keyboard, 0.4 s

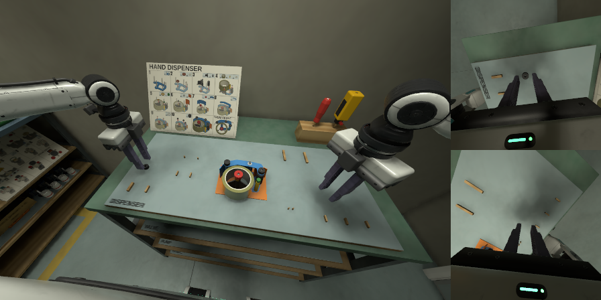R 286 372 208, 0 100 -1, 30 0 -96, 27. L -296 413 351, 0 100 0, 14 0 99, 36. Base. Head 8 45. Camera 465, 0 71 70, 100 0 0

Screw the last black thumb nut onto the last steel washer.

L> a1 f19 s1
